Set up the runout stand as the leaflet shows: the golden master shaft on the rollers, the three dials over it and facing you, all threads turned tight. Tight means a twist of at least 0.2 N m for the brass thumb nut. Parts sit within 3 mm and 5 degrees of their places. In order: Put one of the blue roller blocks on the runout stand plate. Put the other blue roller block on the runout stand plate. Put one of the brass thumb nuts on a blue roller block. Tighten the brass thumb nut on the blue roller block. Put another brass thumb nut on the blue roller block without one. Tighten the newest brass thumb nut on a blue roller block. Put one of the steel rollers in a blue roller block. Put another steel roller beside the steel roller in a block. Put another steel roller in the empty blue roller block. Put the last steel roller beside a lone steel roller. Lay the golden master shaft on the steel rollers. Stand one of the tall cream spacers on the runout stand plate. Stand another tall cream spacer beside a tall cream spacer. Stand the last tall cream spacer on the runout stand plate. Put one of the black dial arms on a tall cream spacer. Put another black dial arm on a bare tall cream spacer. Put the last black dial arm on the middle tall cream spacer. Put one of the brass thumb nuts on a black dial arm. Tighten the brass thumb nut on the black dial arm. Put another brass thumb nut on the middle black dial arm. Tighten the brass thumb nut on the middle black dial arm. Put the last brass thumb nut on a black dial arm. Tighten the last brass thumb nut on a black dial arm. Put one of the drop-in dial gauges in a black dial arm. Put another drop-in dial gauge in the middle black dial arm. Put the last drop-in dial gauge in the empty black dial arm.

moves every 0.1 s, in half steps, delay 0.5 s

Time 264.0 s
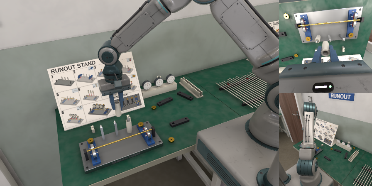C532 R466624416500600500407500462022e539516406

hold
R500500500
R499502501
R499506501
R500510500
R500510500
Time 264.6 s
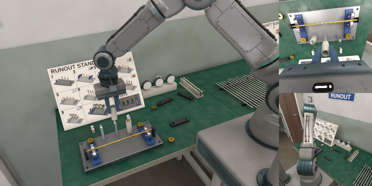C532 R464626415500600500407500462022e537518406

R500510500
R500510500
R500510500
R500510500
R500510500
R500510500
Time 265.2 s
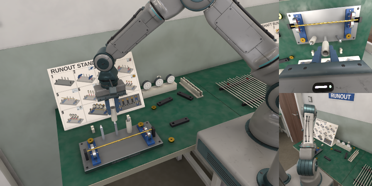C532 R464628415500600500407500462022e536519407

R501510499
R501510499
R500510500
R500508500
R500504500
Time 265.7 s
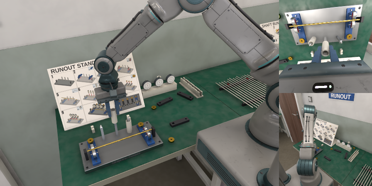C532 R464631415500600500407500462022e535520407

hold
hold
R500512500
R500528500
R500544500
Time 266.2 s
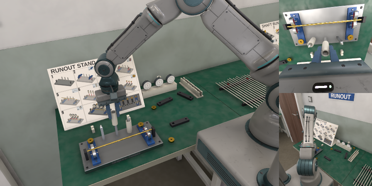C532 R464634415500600500407500462022e534521407

R500554500
R501556501e479532513
R500550500500500500500e481532512
R500536500
R500520500
